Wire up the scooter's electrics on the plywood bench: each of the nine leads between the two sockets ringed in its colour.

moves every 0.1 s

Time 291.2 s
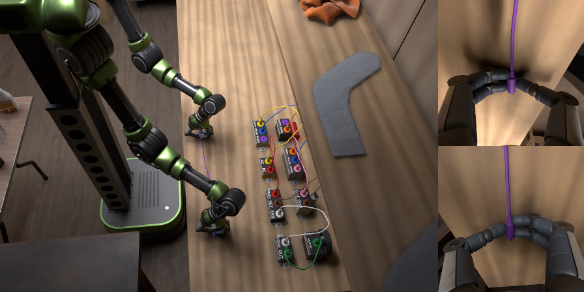C555 R491823372503600495599498510008t500486627i512511630m488511631e436745420 L475823484501600506401502485008t500514627i512489630m488489630e422747531

Rt500512493i500492495m500491494 Lt500488493i500508495m500509495
Rt500511494i500492496m500491495 Lt500490495i500508496
Rt500510495 L499502501500500500500
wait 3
R499499501500500499500t500516489i500487492m500486491 L499500501500500498500t500484490i500513493m500514492
R498496501500500497500t500522482i500481488m500480486 L498498500501500497500t500478482i500519488m500520487
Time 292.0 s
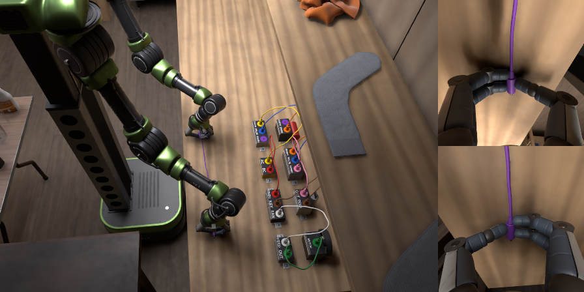C555 R491823372503600495599497510006t500488626i512510629m488511630e436746420 L475823484501600505401502485006t500513626i512490629m488489630e422747531

R497491502500500494500t500522482 L498493499501500494500t500478481
R497485503501500491500t500521483m500480487 L497487499501500492500t500478482i500520487m500521487
R501480508502500487500t500517488i500484490m500483489 L499482502498499491500
R510477514504500483500t500515491i500486492m500485491 L502479505495498492500t500480485m500521486
R525475524507502478500 L510478511487495496500
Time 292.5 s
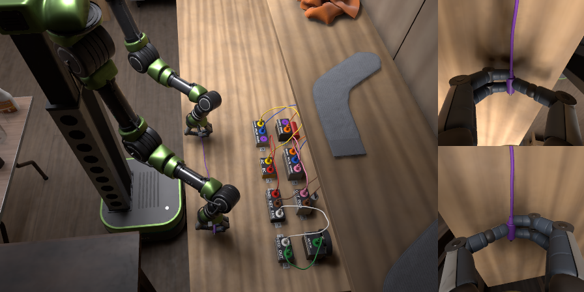C555 R492818373516599497598484510005t500489625i512511629m488511630e429749424 L475818484511599505402511484003t500510624i512490630m488489630e416749534

R540474533510504473500 L519476517481493499500
R552473541514506470500 L526474523475491500500
R559473545517508469500t500517488i500484490m500484490 L530470527471491499500
R562471548519509469500t500519486i500482489m500482489 L531466530469490497500
R562470549521510469500t500521484i500481488m500480487 L531461533469490495500
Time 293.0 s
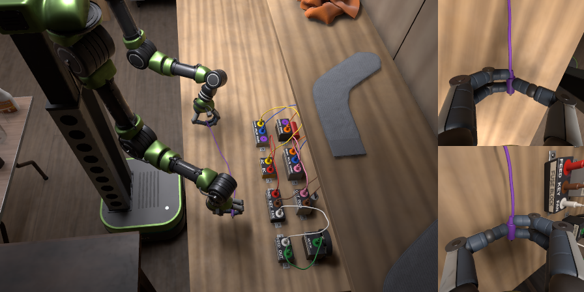C555 R512808388551585510586449496005t500489626i512511630m488511630e425750427 L485808491513596474404505471003t500510624i512490630m488489630e414751542

R557468550523511470500t500522483i500480487m500479486 L531457535469490493500
R549464551525512472500t500521482 L533453537470490491500t500482487i500518488m500520487
R533457553527512476500i500479486 L535450537472489489500t500480485i500520486m500522486
R518449556528512479500 L537448537473489488500
R505443558530510481500 L538445539474489487500t500480484
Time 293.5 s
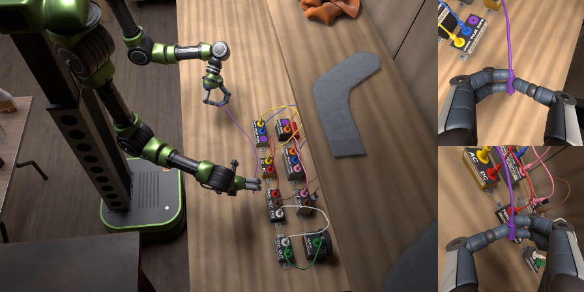C555 R531793408580556522560429464004t500490625i512511630m488511630e421751431 L499790503528577442410501457003t500510624i512491630m488489630e412751549

R497439559532509483500 L537443542475489486500m500522485
R493437559533507486500 L535441545476489485500t500482487i500518488m500520487
R491437560533506488500t500520485m500478485 L533441546478489484500t500485490i500515490m500517489
R491440561533504490500 L530442542479489482500t500482488i500517489m500519488
R491442563534503491500 L528444536480489481500t500480485i500519487m500521486
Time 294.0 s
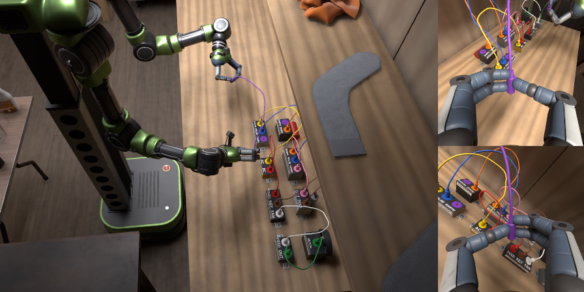C555 R530769431591529531542442431004t500490624i512510630m488511630e409753438 L513767520550547428417502444003t500510625i512491630m488489630e416751554

R492445566534501493500 L525447529481489481500t500479484i500520486m500522485
R492447568535501495500 L523448523482489481500
R492450567535500498500 L521451520483489482500t500482487i500518488m500520487
R493453564533499500500 L519454518484489483500t500484490i500516490m500517490
R494462552527498502500 L514463516487491486500t500486491i500515491m500516490
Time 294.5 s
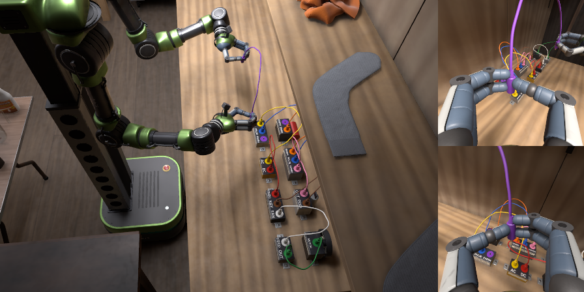C555 R528748457593508537537476410004t500490624i512510630m488511630e400753441 L523746529568515429427506431003t500510625i512491630m488489631e416750556

R495472538520498502500 L510473512491493490500
R497484522513498501500 L505484508495496494500
Rt500519487i500480487m500479486 L502491504
Rt500516490i500483489m500481488 L500496501499499498500
Rt500513492i500485491m500484490
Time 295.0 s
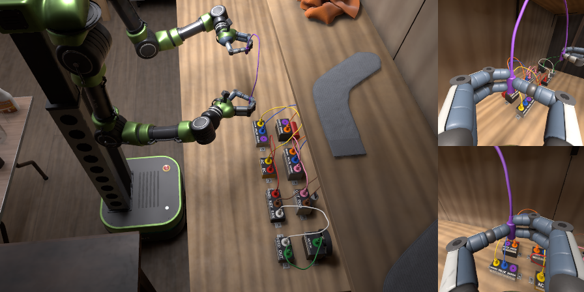C555 R527741467592503539539494408004t500490624i512511630m488512631e398753441 L526739533574503432432506427003t500510625i512491631m488489631e416750557

Rt500514492
R498499500
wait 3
R498499499 L498500499
hold
hold
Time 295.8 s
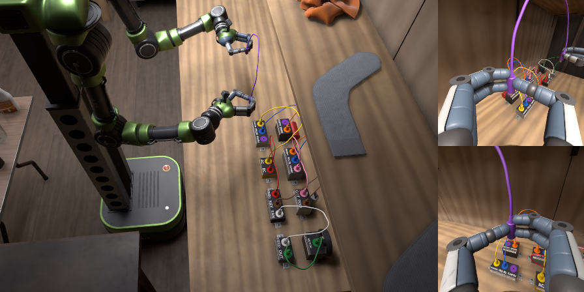C555 R527741467592502540540494408004t500490625i512511631m488512631e398753441 L526739532574503432432506427003t500510625i512491631m488489631e416750557

L499499499
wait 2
R499501500 L499500500
R499505500e501505500 L499504500e501505500
R499511500e501512500 L499510500e501511500
R499518500e501519500 L499518500e501519500
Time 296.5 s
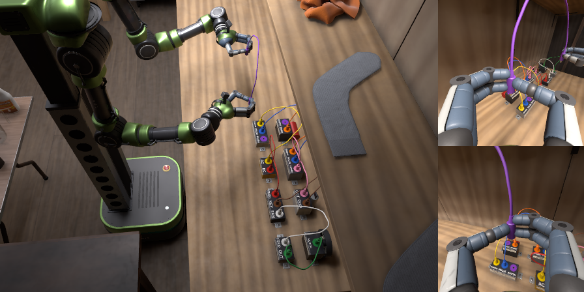C555 R527743467592502540540494408004t500490625i512511631m488512631e398754441 L526741532574503432432506427003t500510625i512491631m488489631e416751557

R499524500e501524500 L499524500e500524500
R499530500e500527500 L499530500e500527500
R499533500e500528500 L499533500e499528500
R498532499e500528500 L498532500e500529500
R498530499e500529500 L498530500e500529500
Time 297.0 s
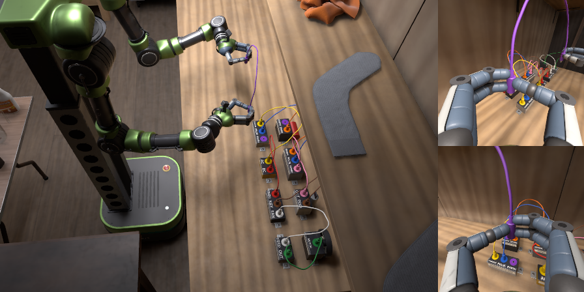C555 R527755467592502540540494408004t500490625i512511631m488512631e398764441 L526753532574503432432506427003t500510625i512491631m488489631e416761557

R499529499e501529500 L499529500e500529500
R499527500e501529500 L499527499e501529500
R499527500e501529500 L499528499e501529500
R499528500e501529500 L499528499e501529500
R499529500e501529500 L499529500e501529500
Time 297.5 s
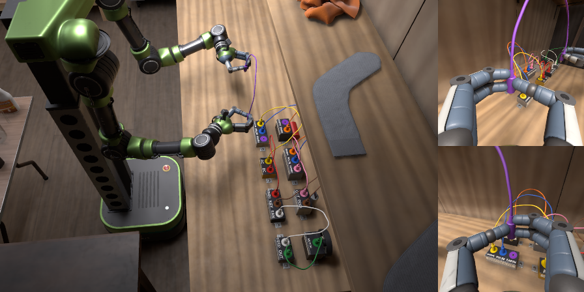C555 R527766467592502540540494408004t500490625i512511631m488512631e398775441 L526764532574503432432506427003t500510625i512491631m488489631e415773557

R499528500e501529500 L499528500e501529500
R499527500e501529500 L499527500e501529500
R499527500e501529500 L499527500e501529500
R499528500e501529500 L499528500e501529500
R499529500e501529500 L499529500e500529500
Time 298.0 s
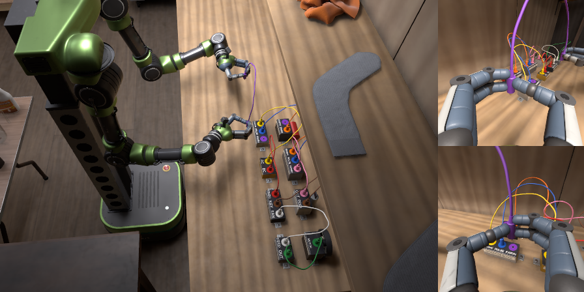C555 R527777467592502540540494408004t500490625i512511631m488512631e398787441 L526775532574503432432506427003t500510625i512491631m488489631e416784557

R499528500e501529500 L499528500e500529500
R499528500e501529500 L499528500e500529500
R499528500e501529500 L499528500e501529500
R499525499e501529500 L499525500e501529500
R499520499e502528500 L499520500e501528500
